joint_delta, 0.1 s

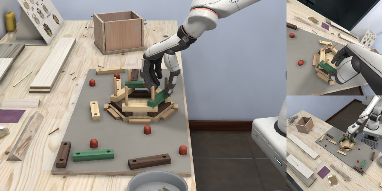R joints 14 -15 131 -38 38 36, 499 -148 109, 0 0 -100, 77 -64 0, 36, tips 21 38 176, 30 96 178, 5 95 177, -17 96 173, -39 98 155. Torso joints 326. Base. Camera 829 1246 736, -18 -89 -42, -98 20 -1

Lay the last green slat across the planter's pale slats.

R502478458532562417503t500498501i500501500m500501501r500502500l500503500 B500500500
